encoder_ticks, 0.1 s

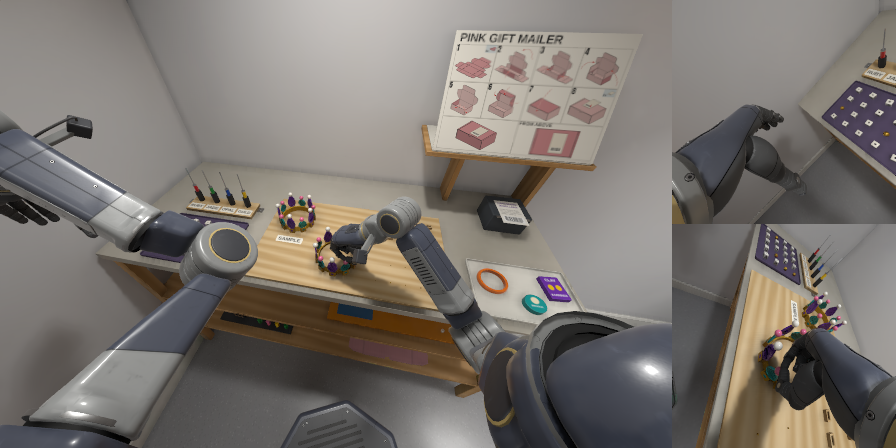R joints 43 37 -55 107 44 -90 -11, 470 -132 72, -2 -2 -100, 74 67 -3, 0, tips 17 39 106, 20 51 107, 7 43 69, -10 41 62, -22 40 56. L joints -17 83 50 86 -70 -92 -10, 535 404 279, 0 0 -100, -64 -77 0, 96, tips 15 12 123, 21 -106 124, 4 -106 125, -13 -107 122, -28 -104 102. Torso joints 577. Base. Camera 113 -19 591, 68 -16 -71, -23 -97 0
2539,2467,1422,3267,2553,1026,1918,0,17,39,106,20,51,107,7,43,69,-10,41,62,-22,40,56,1859,2991,2622,3030,1248,1001,1932,96,15,12,123,21,-106,124,4,-106,125,-13,-107,122,-28,-104,102,577,0,0,2048

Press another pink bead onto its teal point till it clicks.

2545,2448,1411,3254,2537,1045,1901,0,17,41,106,20,49,106,7,43,69,-10,41,62,-21,40,56,1859,2990,2622,3026,1248,1002,1935,96,15,12,123,21,-106,124,4,-106,125,-13,-107,122,-28,-104,102,577,0,0,2048
